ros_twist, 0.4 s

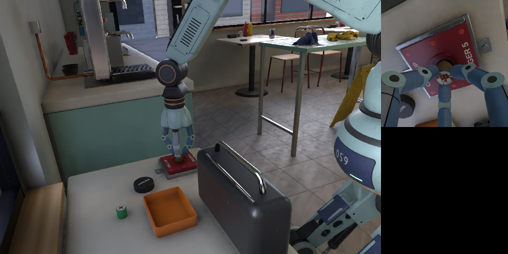R 473 -197 55, 0 0 -100, -76 65 0, 20, tips 0 -17 146, 15 9 147, -16 9 146. Base. Camera 526 574 458, -11 -92 -39, -99 15 -6

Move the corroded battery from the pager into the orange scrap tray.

twist: {linear: {x: 0.027, y: 0.109, z: 0.090}, angular: {x: 0.02, y: -0.05, z: 0.21}}
gripper: {position: 0.005}
thumb: {thumb_x: 0.000, thumb_y: 0.000, thumb_z: 0.000}
index: {index_x: 0.000, index_y: 0.000, index_z: 0.000}
middle: {middle_x: 0.000, middle_y: 0.000, middle_z: 0.000}
cmd_vel: {linear: {x: 0.000, y: 0.000}, angular: {z: 0.000}}
